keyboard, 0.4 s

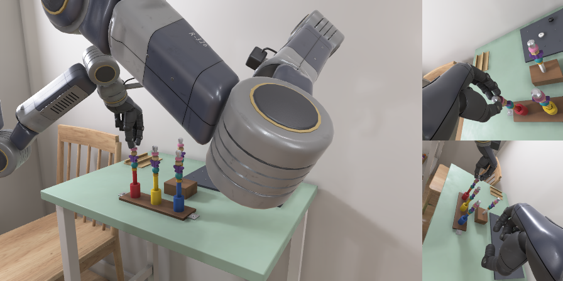R 61 150 626, -11 98 14, -63 -17 75, 14, tips 17 27 106, 17 67 108, 6 44 74, -10 40 66, -21 39 59. L -205 223 799, 0 100 4, -14 4 -99, 10, tips 15 -34 125, 24 -59 126, 6 -59 125, -10 -40 66, -21 -39 60. Base. Camera 391, 1 26 97, 100 -2 0

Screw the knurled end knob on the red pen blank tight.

L> x10 thumb 1 -10 -3 index 0 6 -1 middle -1 4 -2 ring 0 -1 -2 little 0 0 -2
